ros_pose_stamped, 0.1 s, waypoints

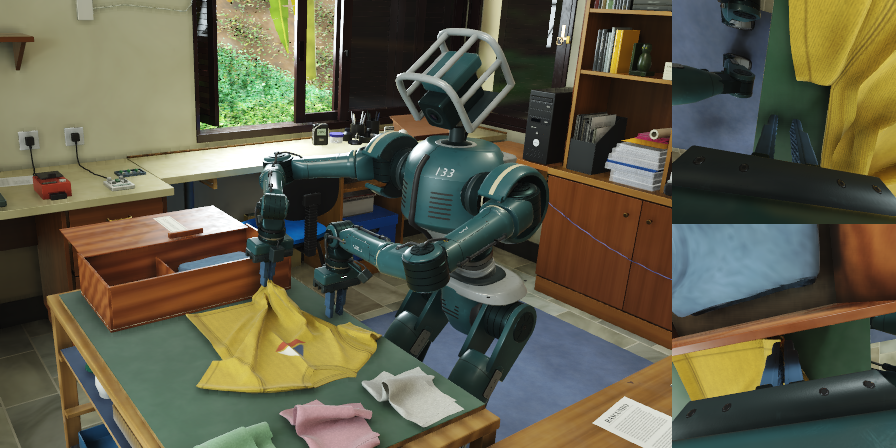R 443 -222 71, 2 -15 -99, -100 0 -2, 4. L 340 -64 25, 0 -9 -100, 100 -1 0, 19. Base. Camera 1235 1148 764, -56 -76 -32, -81 58 3
right_pose: {position: {x: 0.4430, y: -0.2220, z: 0.0709}, orientation: {x: 0.704, y: -0.706, z: 0.060, w: 0.046}}
right_gripper: {position: 0.0038}
left_pose: {position: {x: 0.3404, y: -0.0642, z: 0.0248}, orientation: {x: 0.711, y: 0.702, z: -0.033, w: 0.030}}
left_gripper: {position: 0.0191}
base: {forward: 0.0000, left: 0.0000, turn_left: 0.000}

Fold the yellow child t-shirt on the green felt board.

right_pose: {position: {x: 0.4445, y: -0.2180, z: 0.0936}, orientation: {x: 0.702, y: -0.707, z: 0.070, w: 0.042}}
right_gripper: {position: 0.0000}
left_pose: {position: {x: 0.3416, y: -0.0650, z: 0.0138}, orientation: {x: 0.707, y: 0.705, z: -0.035, w: 0.036}}
base: {forward: 0.0002, left: 0.0000, turn_left: 0.000}
